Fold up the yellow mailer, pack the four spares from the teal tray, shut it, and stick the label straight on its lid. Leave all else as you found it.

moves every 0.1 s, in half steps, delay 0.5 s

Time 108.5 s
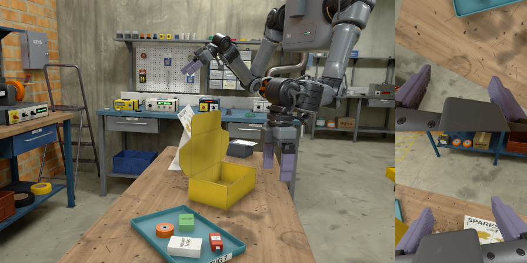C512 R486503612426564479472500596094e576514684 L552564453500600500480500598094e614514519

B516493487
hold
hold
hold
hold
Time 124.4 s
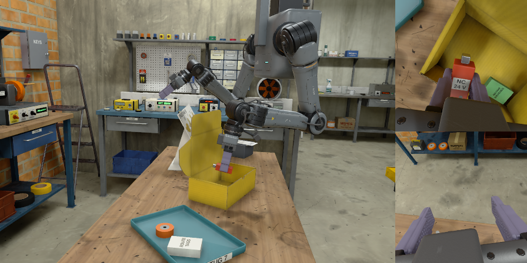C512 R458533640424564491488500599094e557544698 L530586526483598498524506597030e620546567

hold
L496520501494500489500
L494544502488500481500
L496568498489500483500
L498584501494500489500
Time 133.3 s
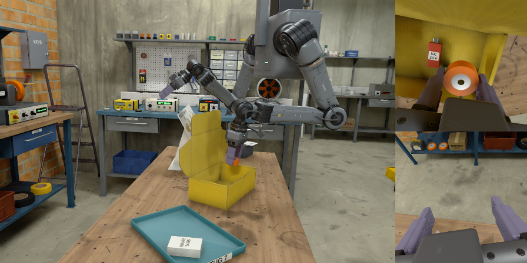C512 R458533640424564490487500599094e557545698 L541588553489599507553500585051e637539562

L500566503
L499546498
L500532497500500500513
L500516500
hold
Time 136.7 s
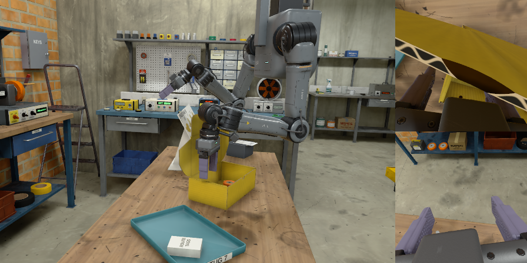C512 R459533640424564490487500599094e557545698 L514589515500600501538499592079e597552551

L483508387498488501500
L494512385498488501500
L504518382497488500500
L510520380497488500500
L514518382500488500500
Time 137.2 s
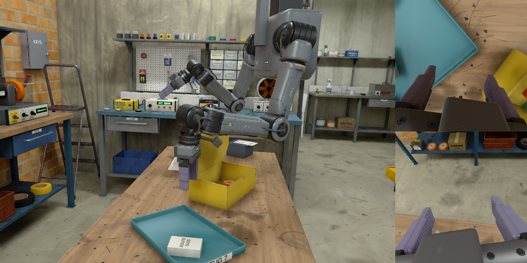C512 R458533640424564490487500599094e557545698 L498587486500600501527499596079e574548537

L513518391500490500500
L510514416497492500500
L508510445497494500500
L505506474
hold
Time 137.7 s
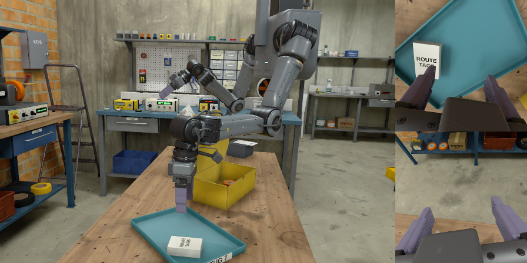C512 R459533640424564490487500599094e557545698 L498592454500600500516500599079e563540520

hold
hold
L500518500500500500497
L498536501500502500500
L498548501
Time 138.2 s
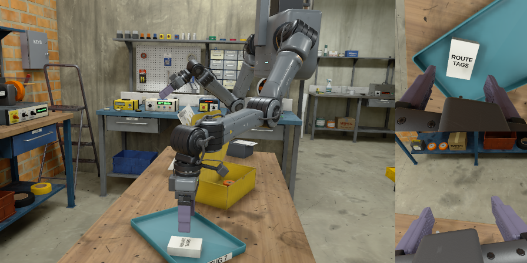C512 R459533640424564490487500599094e557545698 L500594438501600500511500599079e558530506

L498554501
L500552500
L500544500
L501538502
L500532500498500501475
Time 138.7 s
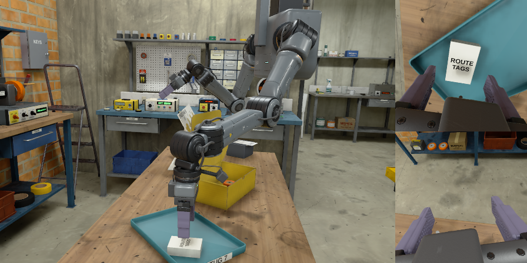C512 R459533640424564490487500599094e557545698 L499599438501600500512500599079e558530506

L502518499
hold
hold
L498498501
L498480501500502500497
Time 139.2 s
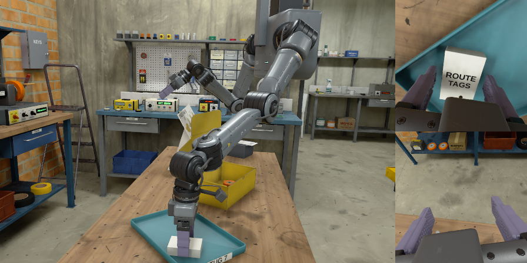C512 R458533640424564490487500599094e557545698 L499612438501600500512500599070e555526503

L498458501500500500497
L503442513498494504500
L508436529496488508500
R501500502 L516446553494480512500
L520458571491470517500
L524464586490464520500
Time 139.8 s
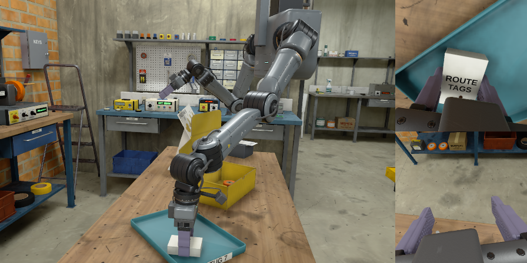C512 R458533640424564490487500599094e557545698 L499612438500600500512500599054e555526503

L530460596489460521500
L531454605489458521500
L535454613498456517500
L536462614506456511500e591514538
L536478617509456508500e596506519
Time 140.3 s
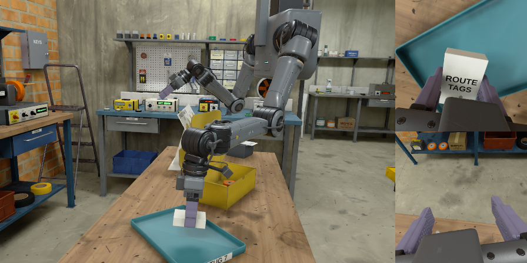C512 R458533640424564490487500599094e557545698 L501598446493600495500505600054e566542520

L538496620514456505500e594500510
L541510628523456500500
L541514628529458495500
L541514628533460494500
L537512618532464493500
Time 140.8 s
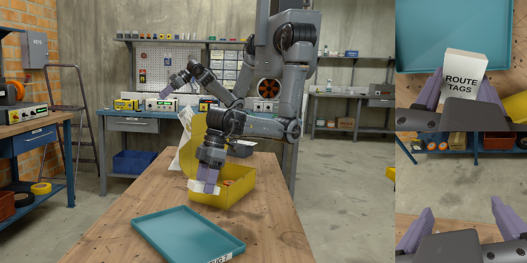C512 R459533640424564490487500599094e557545698 L511585477480596482457507590054e590551542

L527510590525472493500
L516506556518482496500
L508504527509492498500
hold
hold
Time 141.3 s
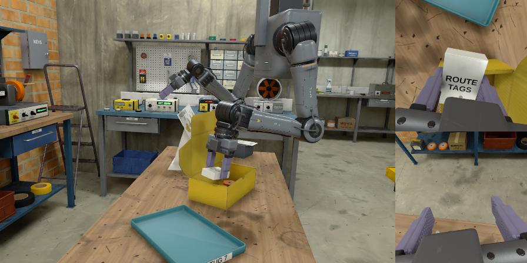C512 R458533640424564490487500599094e557545698 L523586511485599496425492566054e610550546

hold
hold
L492518503494500489500
L487542505490500480500
L488568501489500483500
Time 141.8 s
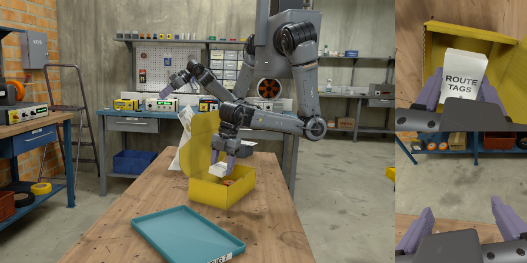C512 R459533640424564490487500599094e557545698 L527588525488599507416486552054e614550551

L494584502493500491500
L499582506
L501566502
L500548500
L500532500500500500513
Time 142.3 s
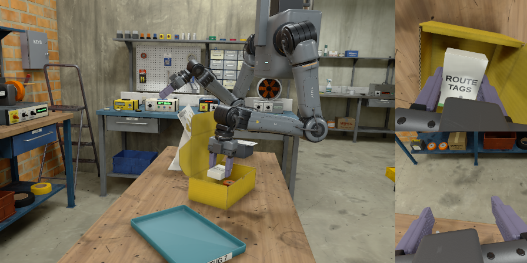C512 R459533640424564490487500599094e557545698 L526591525494600504415492553054e612550544

L500516500
hold
hold
hold
hold
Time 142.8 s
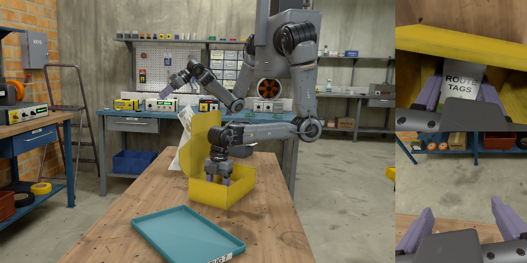C512 R459533640424564490487500599094e557545698 L525610525500600500415500553054e609551551

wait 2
L500480500
L499456498
L500426497
L502410499
L500420500
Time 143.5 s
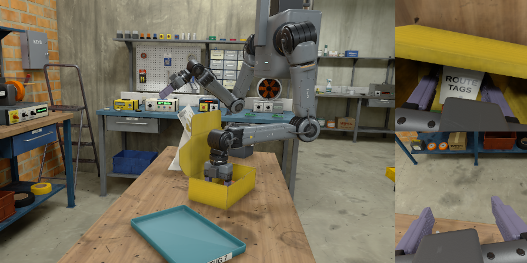C512 R459533640424564490487500599094e557545698 L525614525500600500415500553067e608551552

L501446502
L500472503
hold
hold
hold
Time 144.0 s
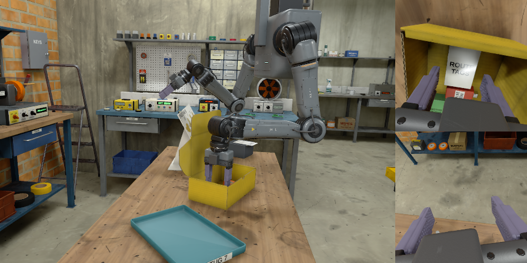C512 R459533640424564490487500599094e557545698 L525601525500600500415500553067e611550542

R500496500 L502496499
R500486500e500486500 L502486499e499484493
R500472500e501470502 L499472498e499468496
R500458500e500460500 L497460500e499460498
R500450500e498460494 L500452503e499458496
R500450500e498460494 L500450500e499458496
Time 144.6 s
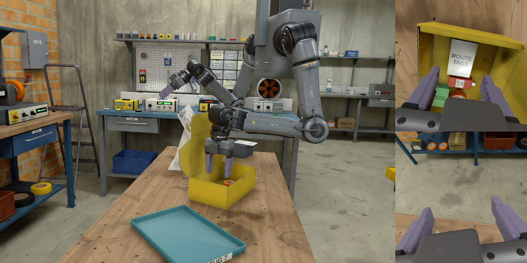C512 R459533640424564490487500599094e557545698 L525591525500600500415500553067e611549537

R499456498e498460497 L499454498e499458498
R500460500e500460500 L500460500e500460500
R500460500e501460502 L501462502e500460500
R500464500e502460503 L500462500e501460502
R498462501e501458502 L500462500e501460502
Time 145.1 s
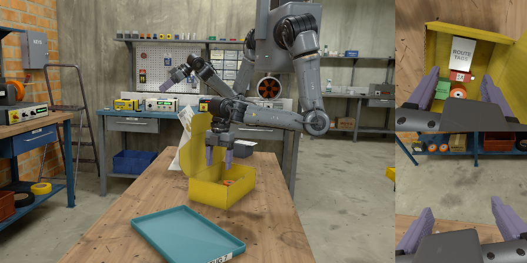C512 R459524640424564490487500599094e556537697 L525583525500600500415500553067e611541536

R500458500e500458500 L500458500e500458500
R500458500e500458500 L500458500e500458500
R500464500e502458506 L500464500e501460504
R500478500e505462509 L500478500e502466509
hold
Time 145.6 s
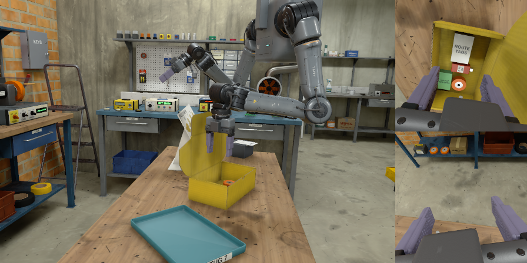C512 R459512639424564490487500599094e556526696 L525571525500600500415500553067e611530535

hold
hold
hold
hold
B498501501
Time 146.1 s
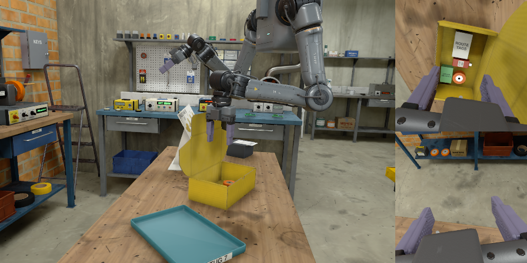C512 R458502640424564490488500599094e557515697 L525561525500600500415500553067e611519536

B490504507
B478508517
B466513527
B455517535
B448519541
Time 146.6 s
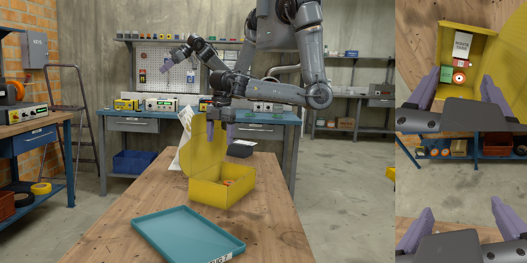C512 R459502640424564490487500599094e557514698 L525561525500600500415500553067e611519537

B444520544
B445521544
B449520541
B456517535
B466513527
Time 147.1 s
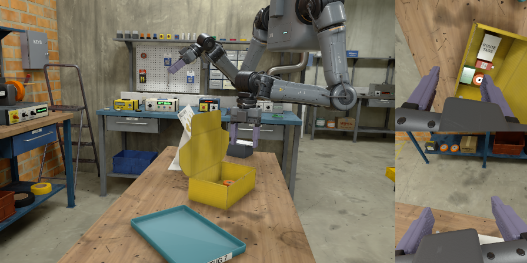C512 R474502623425564484478500598094e565514691 L550561515500600500411500545067e631519534

R497498502 B478508517
hold
hold
hold
hold
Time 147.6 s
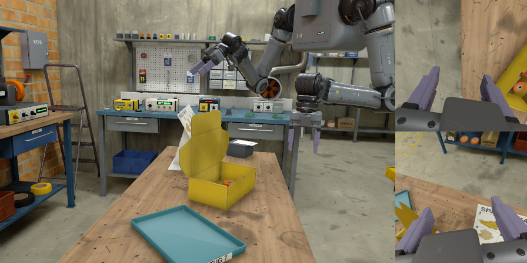C512 R503503598429564473464500593094e583514679 L595561503500600500405500531067e673519535

hold
hold
hold
L488506517501516502473
L471514538501534504500
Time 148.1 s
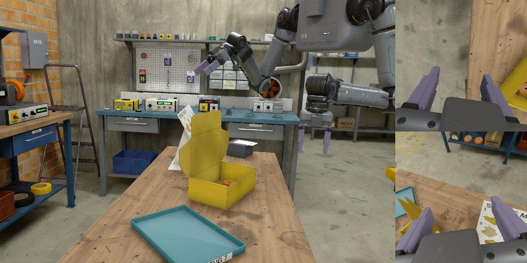C512 R506502596429564471462500593094e586514677 L600561503500600500404500529067e680519536

L448526566501558507500
L434534587502578509500
L425538599501588512500
L424538600500590513500
L424538600500590513500
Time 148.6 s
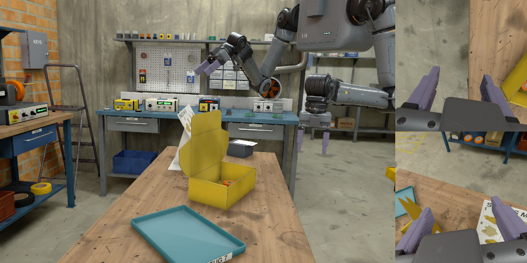C512 R507502596429564471462500593094e587515677 L599562505499600501407499537067e680519537

L422538599498590514500
L424538600497588515500
L425538599495588517500
L426540596494586518500
L434544587492578516500
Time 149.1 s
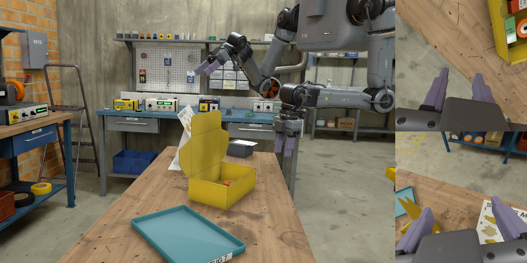C512 R507502596429564471462500593094e586514677 L580572530492600504459493591040e673521547

L461546554496548511500
L486544518
L500528500501502502500
hold
hold
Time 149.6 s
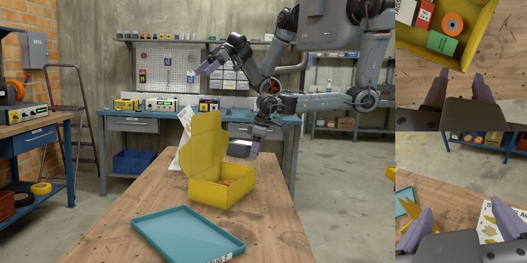C512 R507502596429564471462500593094e586514677 L562582555485598509533497594040e660521553

hold
hold
hold
L497502500
hold
L497500500
